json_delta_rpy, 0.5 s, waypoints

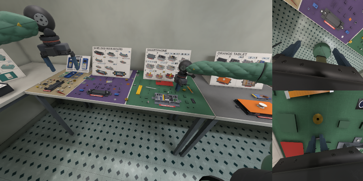R 701 -474 14, 0 0 -100, -100 6 0, 15. L 670 283 279, 0 0 -100, 0 -100 0, 110. Base. Camera 146 -16 487, 78 -14 -62, -17 -98 0

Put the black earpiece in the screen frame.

{"right": {"position": {"x": -0.1, "y": 0.9, "z": 12.8}, "rotation": {"roll": 0.1, "pitch": 0.1, "yaw": 0.0}, "grip": 0.11}, "left": {"position": {"x": -0.1, "y": -0.1, "z": 0.1}}}
